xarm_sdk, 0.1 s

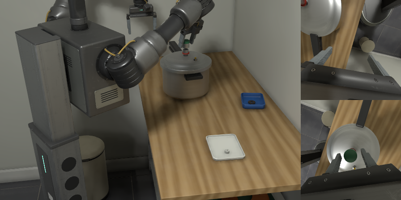R 600 39 1069, -2 34 -94, 100 5 0, 60. L 490 232 1109, 0 0 -100, -87 49 0, 110. Base. Camera -587 -1302 1702, 52 72 -46, 80 -60 -4
right.set_servo_cartesian([600.3, 38.9, 1068.5, 179.8, -20.1, 93.2])
right.set_gripper_position(466)
left.set_servo_cartesian([490.3, 232.2, 1109.1, -180.0, 0.0, -119.5])
left.set_gripper_position(849)
base.move(0.0, 0.0, 0.0)

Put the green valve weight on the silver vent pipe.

right.set_servo_cartesian([598.7, 37.8, 1095.8, 179.8, -20.1, 93.2])
right.set_gripper_position(775)
left.set_servo_cartesian([490.2, 232.2, 1109.2, -180.0, 0.0, -119.5])
